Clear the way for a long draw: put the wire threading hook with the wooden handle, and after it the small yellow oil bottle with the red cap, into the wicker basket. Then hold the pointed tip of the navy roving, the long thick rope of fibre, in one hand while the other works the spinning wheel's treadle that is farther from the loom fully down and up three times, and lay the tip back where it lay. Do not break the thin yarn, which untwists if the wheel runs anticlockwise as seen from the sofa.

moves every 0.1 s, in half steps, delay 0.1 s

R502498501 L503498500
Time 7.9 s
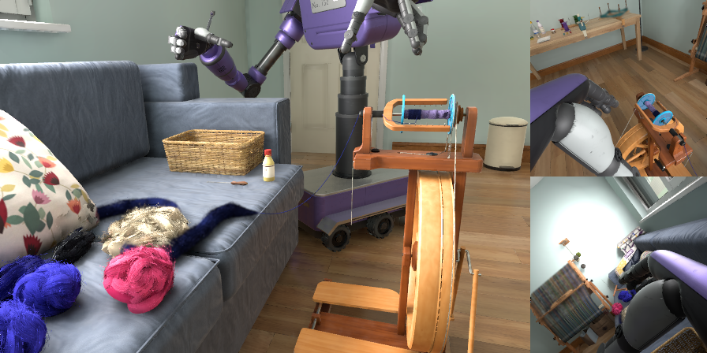C517 R441483651558519421422487439168t526482716i537682718m507683719r478684713l451681680e475538822 L583495547482591463410500543168t526518716i537318718m507317719r478316713l451319680e662374557

hold
hold
L504498498497498503500
L504496495498496506500
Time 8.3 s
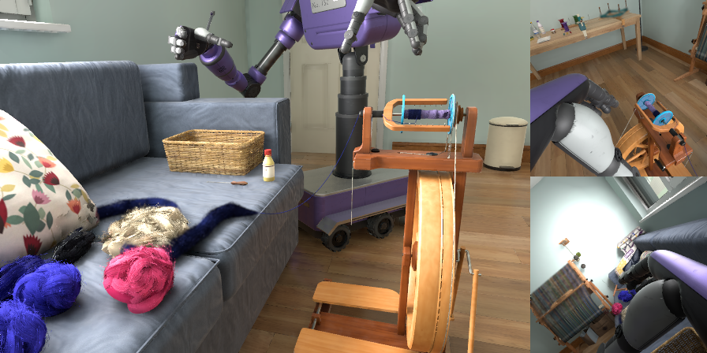C517 R441483651558519421422487439168t526482716i537682718m507683719r478684713l451681680e475538822 L583495547482591463410500543168t526518716i537318718m507317719r478316713l451319680e662374557

L504496495498494506500
R504496501 L505494494498492506500
L505494491496490507500
L506494490496488510500
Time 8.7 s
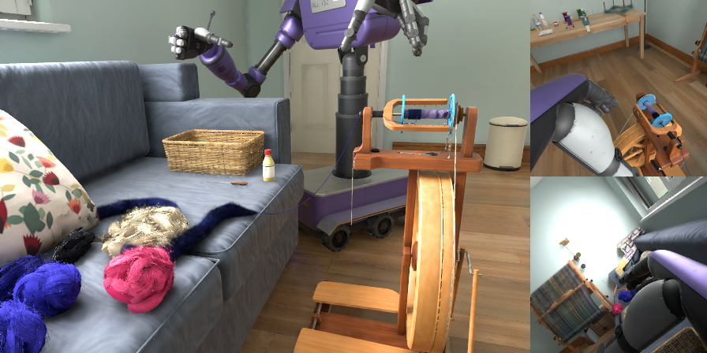C517 R441483651558519421422487439168t526482716i537682718m507683719r478684713l451681680e475538822 L583494546480589460408496538168t526518716i537318718m507317719r478316713l451319680e664375557

L508494488495486512500e486512488
L509492487494486513500
L508492485492484515500
L509492484491482516500
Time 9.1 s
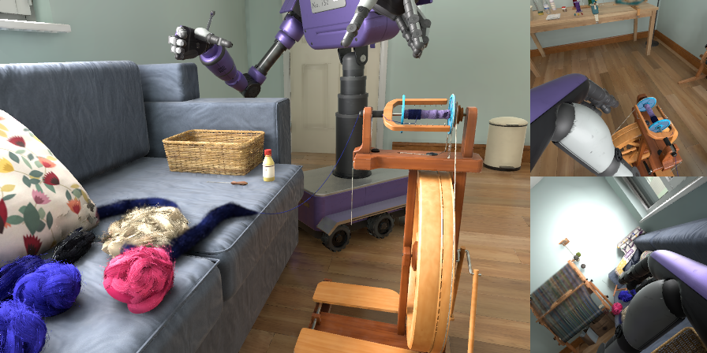C517 R441483651558519421422487439168t526482716i537682718m507683719r478684713l451681680e475538822 L584493542476586455405488529168t526518716i537318718m507317719r478316713l451319680e668378556

L509492484491480516500e486510488
L512492484493478518500e489516488
R503498500 L513492482493476518500e491516486
L511492481491476519500e492516488
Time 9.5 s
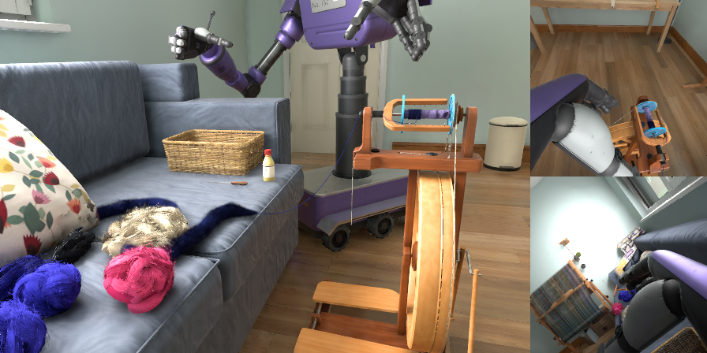C517 R441483651558519421422487439168t526482716i537682718m507683719r478684713l451681680e475538822 L585492538472579446404477515168t526518716i537318718m507317719r478316713l451319680e673383555

L513492482490474521500e492518488
L516494482490472521500e491518486
L516494482490472523500e492520488
L514494481490470523500e495522485
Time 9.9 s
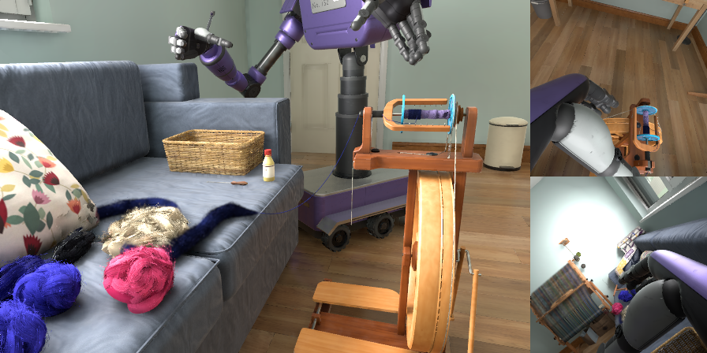C517 R441483651558519421422487439168t526482716i537682718m507683719r478684713l451681680e475538822 L587490534472571435408461498168t526518716i537318718m507317719r478316713l451319680e679389553

L517496483492468525500e495526485
L517498483492468525500e495528485
L516498485490466526500e493530483
L516500488490466526500e492532482
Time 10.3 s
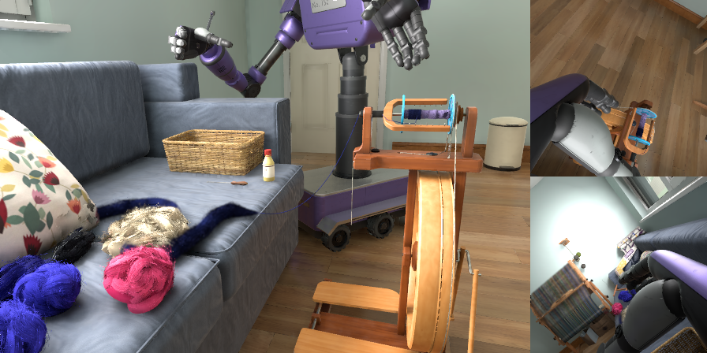C517 R441483651558519421422487439168t526482716i537682718m507683719r478684713l451681680e475538822 L589489529475561425420443480168t526518716i537318718m507317719r478316713l451319680e685397552

L516504488493466526500e490536484
L516504490493464526500e492538482
L515506492495464527500e489542482
L511508494493464529500e489550480
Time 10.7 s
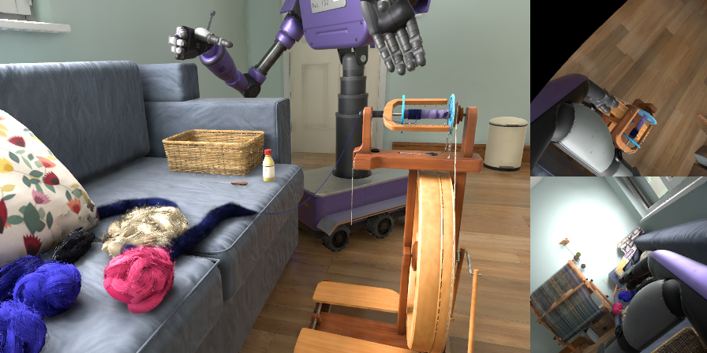C517 R441483651558519421422487439168t526482716i537682718m507683719r478684713l451681680e475538822 L592490527486552416442427464168t526518716i537318718m507317719r478316713l451319680e688405551

L508508497493462529500e487564473
L507512501495462527500e484576470
L503514503496462529500e484586470
L499516504496462529500e482590469
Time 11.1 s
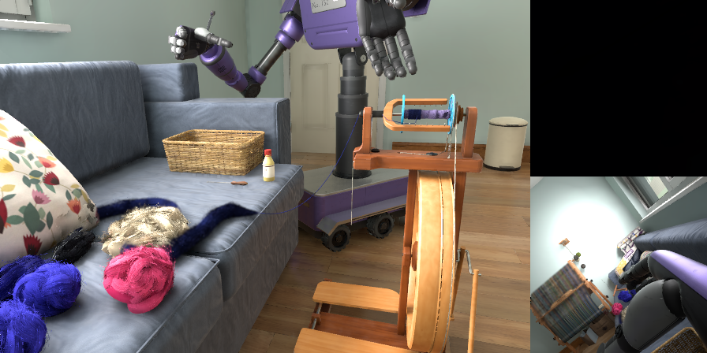C517 R441483651558519421422487439168t526482716i537682718m507683719r478684713l451681680e475538822 L593492526502547412472415455168t526519716i537318718m507317719r478316713l451319680e690413549

L496516507496462529500e478598467
L491520511498462530500e474602469
L487518512498462530500e471608469
L484518515498462530500e465612470
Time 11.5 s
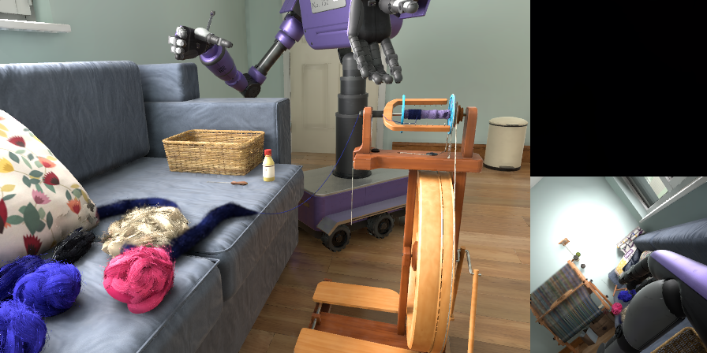C517 R441483651558519421422487439168t526482716i537682718m507683719r478684713l451681680e475538822 L592496527517546413502412453168t526519716i537318718m507317719r478316713l451319680e690423546

L479518518499462531500
L470518522501462530500
L466516524502462528500
L463516524502462528500e440606474
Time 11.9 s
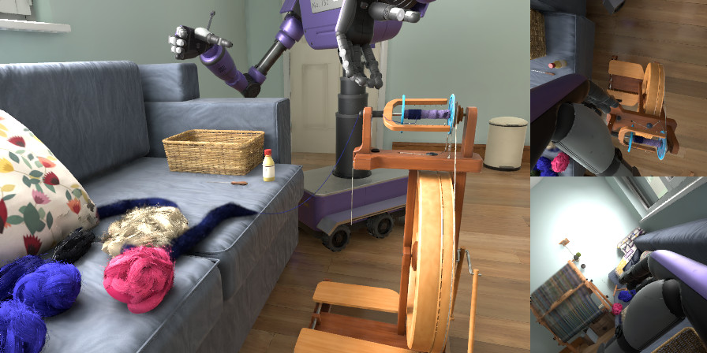C517 R441483651558519421422487439168t526482716i537682718m507683719r478684713l451681680e475538822 L587501533534552422539417461168t526519716i537318718m507317719r478316713l451319680e686436543

L461516527502464528500
L453512533502462531500
L450512533503462530500e436580482
L450508530505464528500e434568485
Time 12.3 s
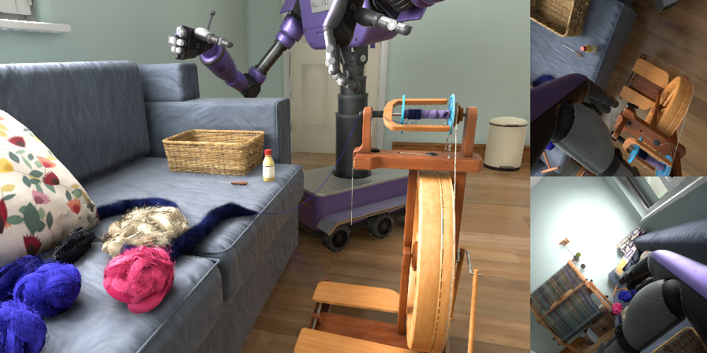C517 R441483651558519421422487439168t526482716i537682718m507683719r478684713l451681680e475538822 L578505539544562435566428476168t526519716i537318718m507317719r478316713l451319680e678450539

L447504533505466528500e431562488
L443502535505466528500e430558489
L442500537506468527500e426552491
L439498537506468527500e428546491
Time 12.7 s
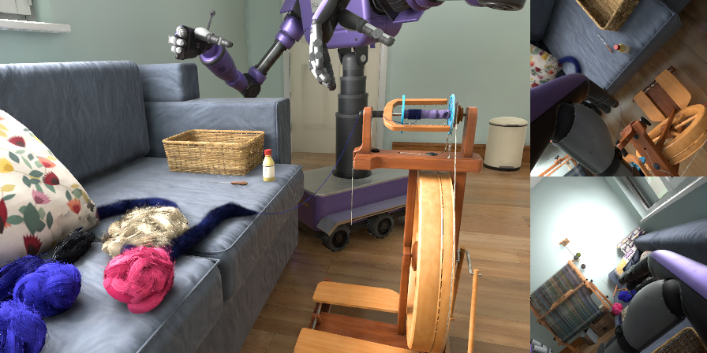C517 R441482651558519421422487439168t526482716i537682718m507683719r478684713l451681680e475538822 L566507547547573450583444496168t526519716i537318718m507317719r478316713l451319680e667460537

L437494538506468527500e427540492
L437492538507468525500e426536494
L436490537507470525500e426530497
L434488536507470525500e428526498
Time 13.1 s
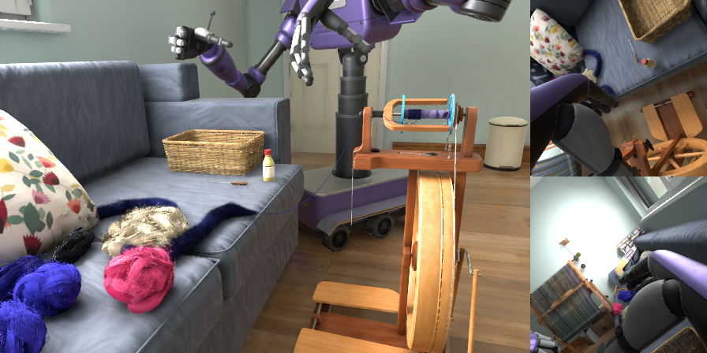C517 R441483651558519421422487439168t526482716i537682718m507683719r478684713l451681680e475538822 L551506556544583466590459516168t526519716i537318718m507317719r478316713l451319680e654466535

L436488537506472524500e430522498
L437486535507472522500e432520499
L439486534507474522500e436516500
L439484534507474522500e438514501
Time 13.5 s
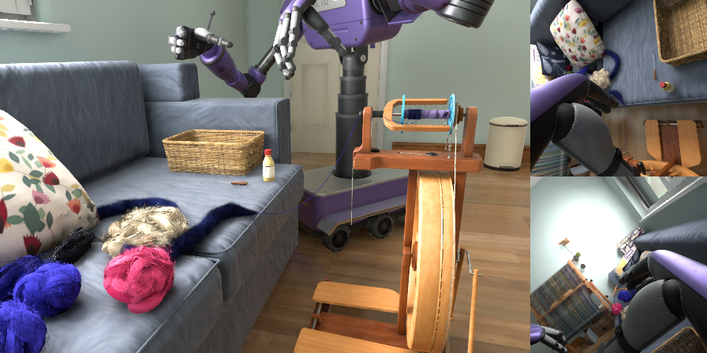C517 R441483651558519421422487439168t526482716i537682718m507683719r478684713l451681680e475538822 L536504564536591480589473536168t526519716i537318718m507317719r478316713l451319680e641469535

L440484532507474522500e439512503
L441482531508476521500e441510504
L442482529508476521500e442508505
L445484529507478519500e445504505
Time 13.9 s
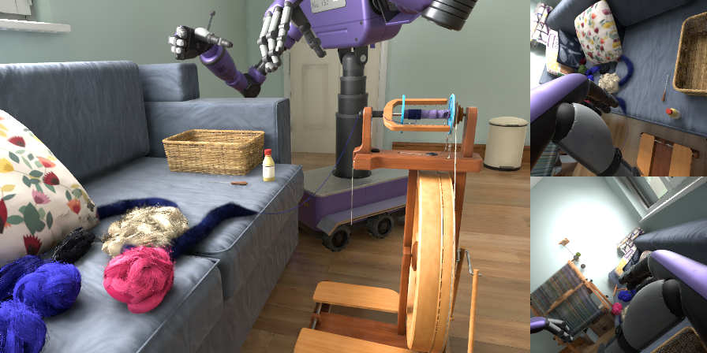C517 R441483651558519421422487439168t526482716i537682718m507683719r478684713l451681680e475538822 L522501572525596491583483553168t526519716i537318718m507317719r478316713l451319680e629470535

L449482528505478518500e447502506
L451482526505480518500e452504506
L452482525505480518500e454502507
L453484523507482517500e452502509
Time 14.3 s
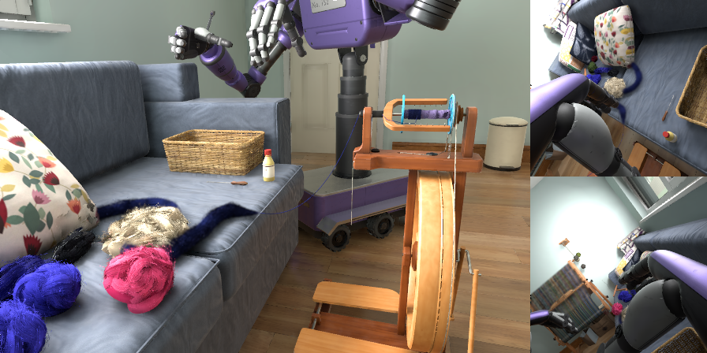C517 R441483651558519421422487439168t526482716i537682718m507683719r478684713l451681680e475538822 L510498578513599499574491566168t526519716i537318718m507317719r478316713l451319680e619469536

L456482523507484517500e458500509
L460482521505484515500e458500509
L464482519505484515500e464498508
L466484521505486512500e464500508
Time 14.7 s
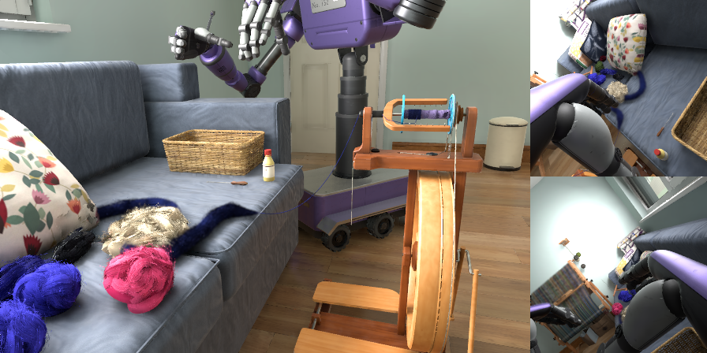C517 R441483651558519421422487439168t526482716i537682718m507683719r478684713l451681680e475538822 L499495582502600504565496576168t526519716i537318718m507317719r478316713l451319680e610467537

L469484518505488512500e465500509
L471484515504490511500e469500508
L475486513504490511500e475500507
L480488514502490510500e475500507
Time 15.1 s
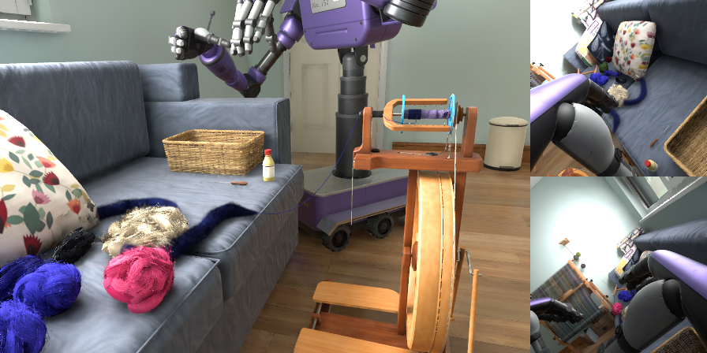C517 R441483651558519421422487439168t526482716i537682718m507683719r478684713l451681680e475538822 L491492586494600507558498582168t526519716i537318718m507317719r478316713l451319680e604466538

L483488514503492508500e474502509
L484488512502494507500e478502507
L486490507503494505500e482502505
L489492506503496505500e483504507
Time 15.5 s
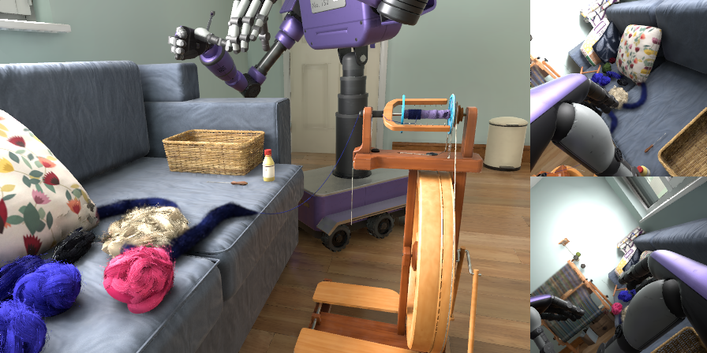C517 R441483651558519421422487439168t526482716i537682718m507683719r478684713l451681680e475538822 L487490588488599508552500585168t526519716i537318718m507317719r478316713l451319680e600464539

L493494508502498504500e488506505
L496494505500498503500e492504503
hold
hold
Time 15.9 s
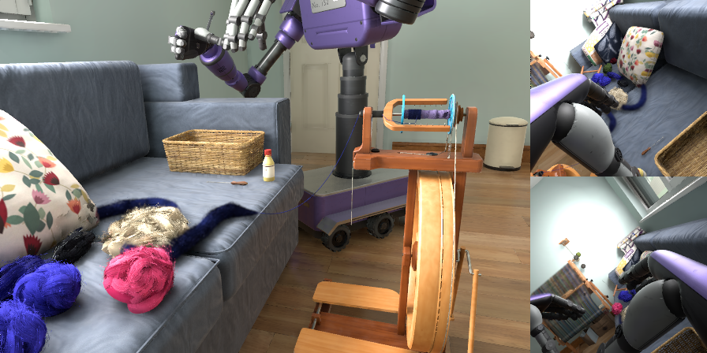C517 R441483651558519421422487439168t526482716i537682718m507683719r478684713l451681680e475538822 L485489589485599509550500586168t526519716i537318718m507317719r478316713l451319680e598464539

L502500501
hold
hold
hold
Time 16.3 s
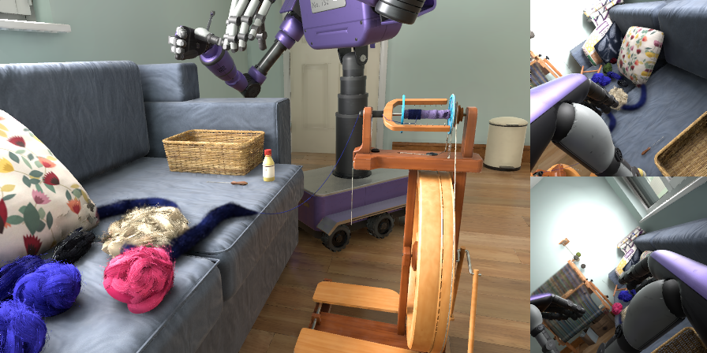C517 R441483651558519421422487439168t526482716i537682718m507683719r478684713l451681680e475538822 L485489589485599509550500586168t526519716i537318718m507317719r478316713l451319680e598464539

hold
L503496503
hold
L503496503
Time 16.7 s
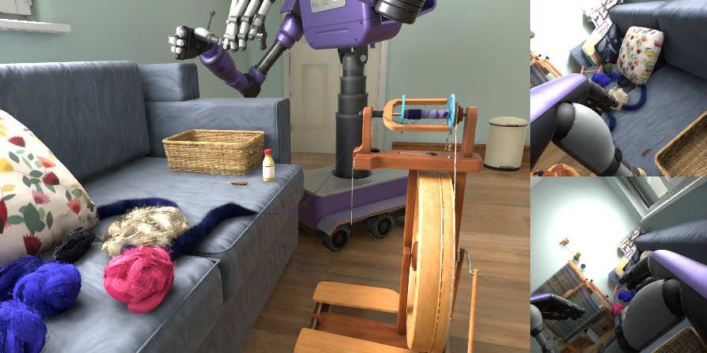C517 R441483651558519421422487439168t526482716i537682718m507683719r478684713l451681680e475538822 L485489589485599509550500586168t526519716i537318718m507317719r478316713l451319680e598464539

hold
hold
hold
Li497500500m500522499r500509501l500501500
